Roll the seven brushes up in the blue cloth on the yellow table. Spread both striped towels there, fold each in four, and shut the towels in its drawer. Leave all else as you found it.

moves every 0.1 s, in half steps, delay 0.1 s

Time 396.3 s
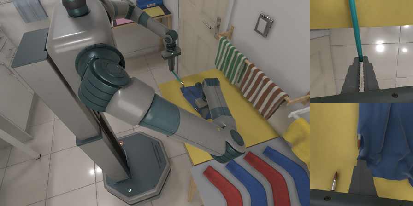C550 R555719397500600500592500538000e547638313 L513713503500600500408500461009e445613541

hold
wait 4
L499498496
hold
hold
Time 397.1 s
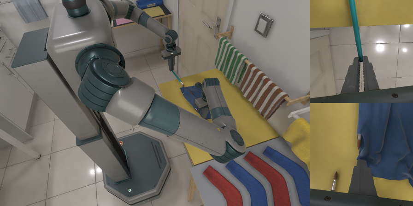C550 R555719397500600500592500538000e547638313 L513713503500600500408500461009e445613541

hold
L501484504500488500500
L503472509501474498500
L510462509501462498500e503484505
L516460503501458498500
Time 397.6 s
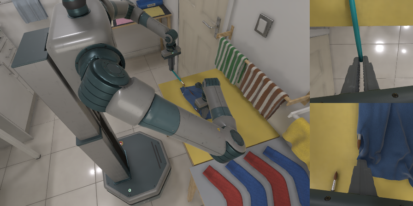C550 R555719397500600500592500538000e547638313 L513712504500600500410500457009e444612541

L518468495500464500500
L517478491500470500500
L517490486500474500500
L517494484500474500500
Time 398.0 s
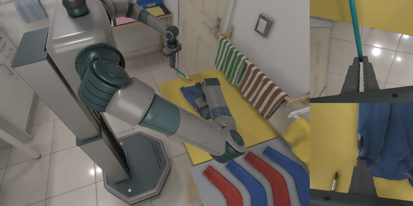C550 R555719397500600500592500538000e547638313 L516707504500600500420501440009e445610542

L518498480500472500500
L520498477500470500500
L522500475500468500500
L523500473500466500500
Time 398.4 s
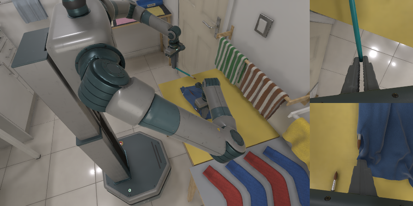C550 R555719397500600500592500538000e547638313 L519707502500600500430500429009e448612540

L525502472500462500500
L526504470500460500500
L526504468500458500500
L527506466500458500500
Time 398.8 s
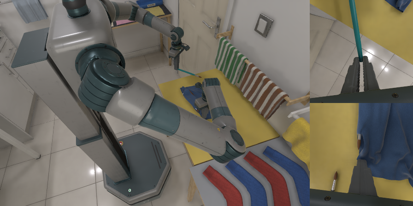C550 R555719397500600500592500538000e547638313 L523707498500600500445500416009e452615538

L527506466500456500500
L529508467501456498500
L529510467501454498500
L527510466501456498500
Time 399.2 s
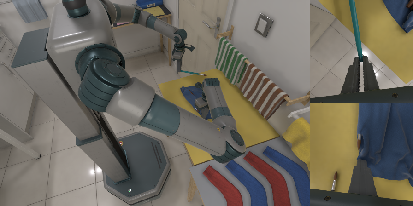C550 R555719397500600500592500538000e547638313 L527709493500600500466500406009e456619535

L524512468500456500500
L524510468500458500500e532522476
L523512471500458500500e530520476
L521512471500460500500
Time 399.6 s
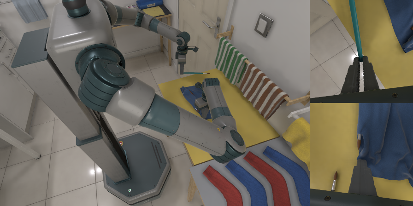C550 R555719397500600500592500538000e547638313 L531711488500600500490500401009e461623531

L518512474500462500500
L516514474501466498500
L513514477501470498500
L513514479501472498500
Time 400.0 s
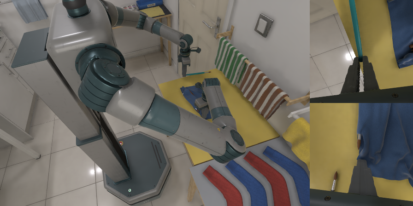C550 R555719397500600500592500538000e547638313 L535713484500600500511500401009e464627528

L509512484500474500500
L508512488500478500500
L503510490
L502510492500492500500
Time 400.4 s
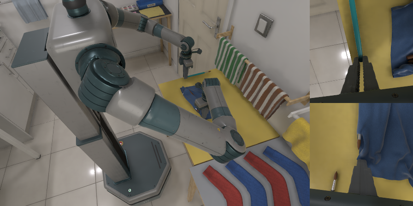C550 R555719397500600500592500538000e547638313 L537715482500600500525500403009e466630525

L499510496
L499512498
L498512499
L498512499
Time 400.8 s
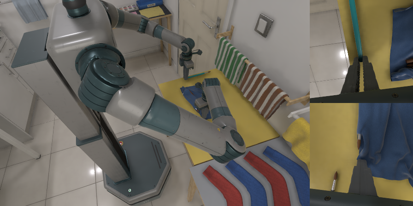C550 R555719397500600500592500538000e547638313 L537717481500600500528500404009e466631524

L498510499
L499508498500500500512
hold
L501502498
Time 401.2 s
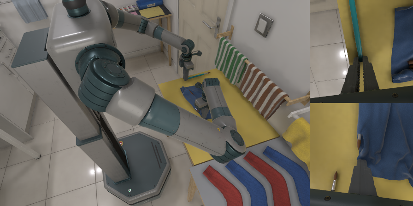C550 R555719397500600500592500538000e547638313 L537719481500600500528500404009e466632524

hold
hold
hold
hold
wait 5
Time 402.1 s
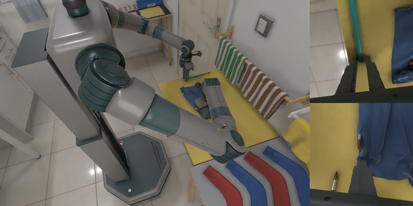C550 R555719397500600500592500538000e547638313 L537720481500600500529500404021e466632524

hold
L498494499
L499488498
L499484498
L499480498
L497478495
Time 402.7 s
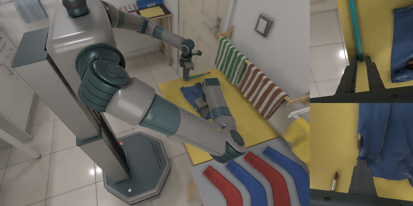C550 R555719397500600500592500538000e547638313 L537718481500600500528500404021e466632524

L495476494
L496476493502504501500
L495476490502508501500
L494474486500516500500
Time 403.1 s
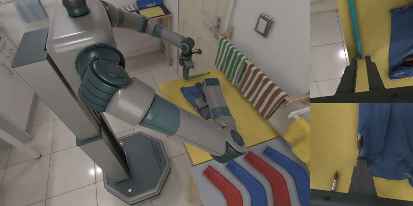C550 R555719397500600500592500538000e547638313 L537715480500600500528500404021e466630525

L493474483500526500500
L493472483500534500500
L494474479500538500500
L492474477500540500500
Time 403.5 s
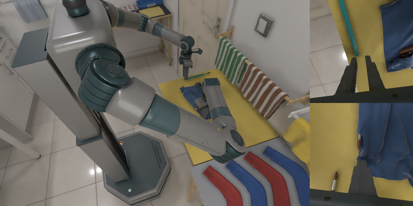C550 R555719397500600500592500538000e547638313 L536711478500600500514500401021e467629525

L491474474500542500500e518482503
L490476472500544500500
L490476472500546500503
L488478469500546500500
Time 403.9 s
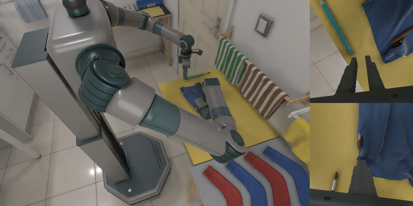C550 R555719397500600500592500538000e547638313 L535707474501600500492500400021e469626526

L486478469500546500500
L487480467499546502500
L487482467499548502505
L487484467499548502500
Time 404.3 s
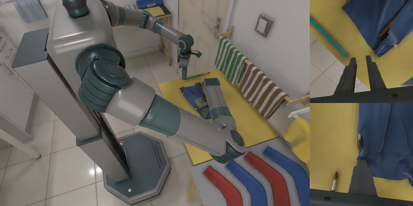C550 R555719397500600500592500538000e547638313 L533704470501600500467500406029e471624526

L487486467500546500500
L487486467500544500500
L485488466500544500504
L487490467502544501500
